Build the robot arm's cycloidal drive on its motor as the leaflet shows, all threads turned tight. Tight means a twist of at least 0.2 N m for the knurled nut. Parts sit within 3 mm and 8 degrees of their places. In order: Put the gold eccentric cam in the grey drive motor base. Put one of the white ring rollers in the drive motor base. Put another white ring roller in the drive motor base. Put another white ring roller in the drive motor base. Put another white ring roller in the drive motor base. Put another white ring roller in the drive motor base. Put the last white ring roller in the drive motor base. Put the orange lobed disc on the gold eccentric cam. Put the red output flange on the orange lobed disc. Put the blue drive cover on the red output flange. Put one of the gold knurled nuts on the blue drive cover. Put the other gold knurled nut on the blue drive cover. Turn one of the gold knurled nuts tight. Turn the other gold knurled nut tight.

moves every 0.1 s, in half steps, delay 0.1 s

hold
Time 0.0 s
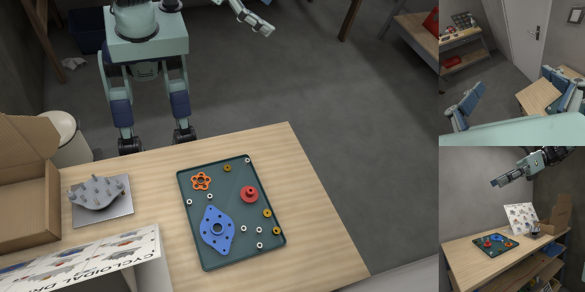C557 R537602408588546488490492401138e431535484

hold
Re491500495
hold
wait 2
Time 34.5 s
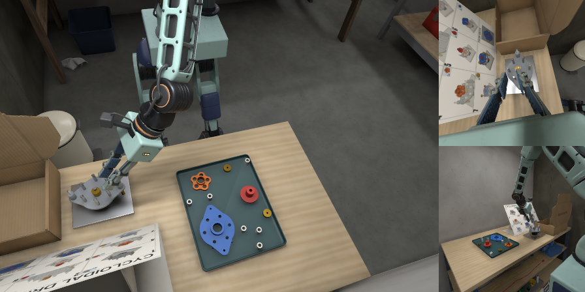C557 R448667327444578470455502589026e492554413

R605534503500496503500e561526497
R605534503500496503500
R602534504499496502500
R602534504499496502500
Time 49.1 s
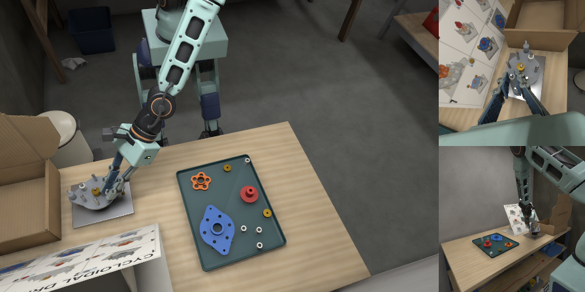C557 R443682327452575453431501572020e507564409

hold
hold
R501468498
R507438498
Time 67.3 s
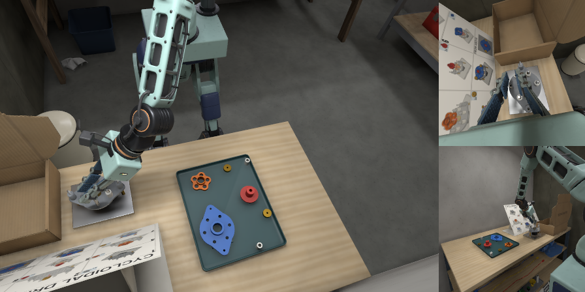C557 R434673320439574472458501591020e488562403

R605502482499476502500
R607508483499476502500
R608508485499476502500
R609506483500476500500
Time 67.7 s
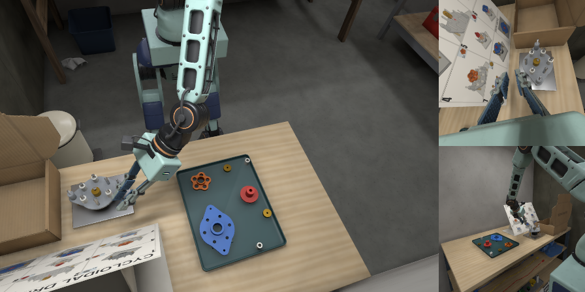C557 R457673316445573461443501582020e498561407

R608506482500476500500
R605508482499476502500
R608508482499476502500
R609506483500476500500
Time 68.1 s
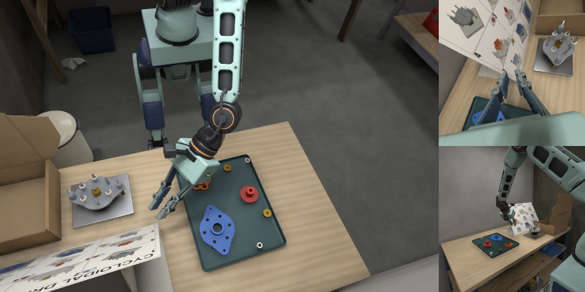C557 R481674313452573451429501571020e505562410

R607506483500476500500
R607506483498476499500
R607506483497476500500
R607506483497476500500
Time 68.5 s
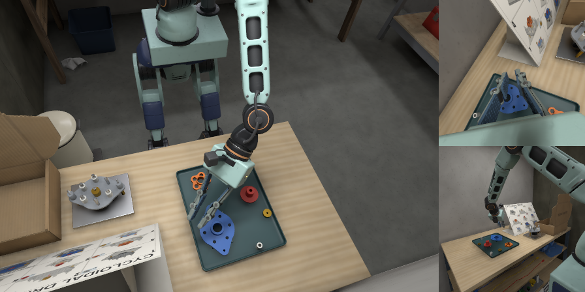C557 R505676309461572443418501557020e512565411

R607506483500476500500
R607506483500474500500
R607508483497474500500
R600516485497478500500
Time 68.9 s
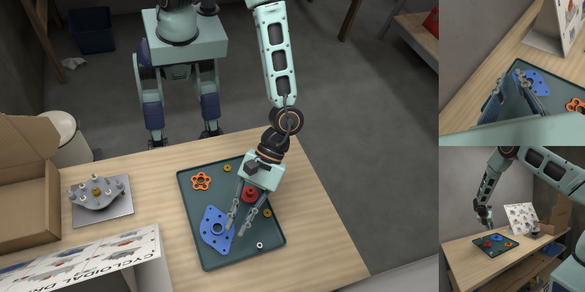C557 R528677305472572436409501541020e518569411

R588526486498480499500
R555538492500486500500
R524542497
R504528498498498499500
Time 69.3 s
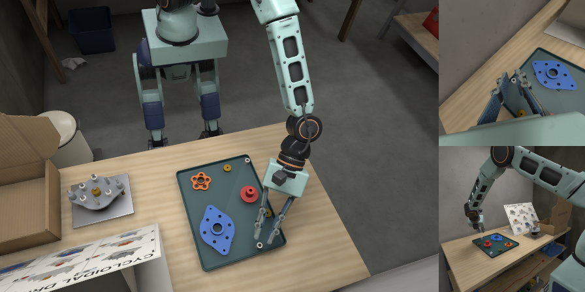C557 R544684303479571433404500530020e523577409

hold
hold
R500500500
R501504498
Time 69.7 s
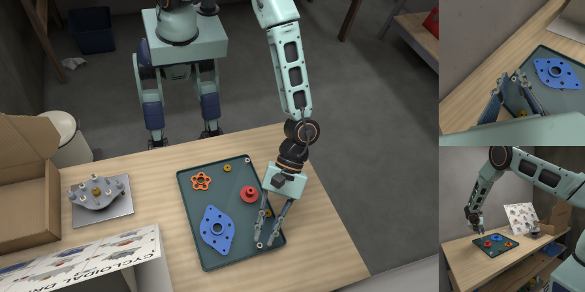C557 R544686303480571432404501529020e525579408

R498522493
R496540486
R495542488
R498530496
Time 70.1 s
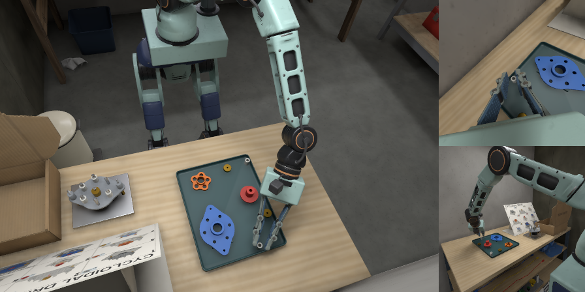C557 R544692301480571433404501529020e526582407

R500514500
hold
R500500500
hold
R500500500500500500480
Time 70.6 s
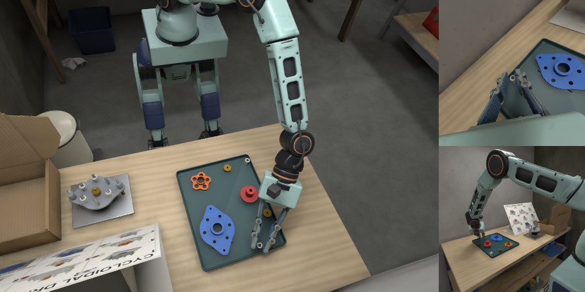C557 R543695301480571433404501529020e527585406

hold
hold
hold
hold
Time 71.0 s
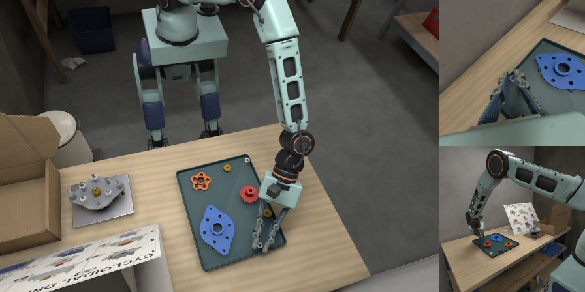C557 R543695301480571433404501529014e527585406

hold
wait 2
R483478504507502498500
R461456509514504493500
R431458512523508488500
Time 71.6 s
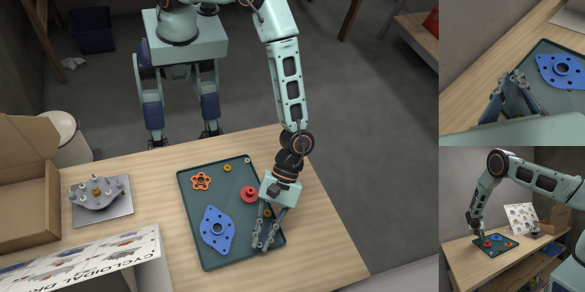C557 R542693301480572434405501530014e525583405

R412472517532510488500
R402478519535510487500
R401478520534512485500
R401478520533512486500
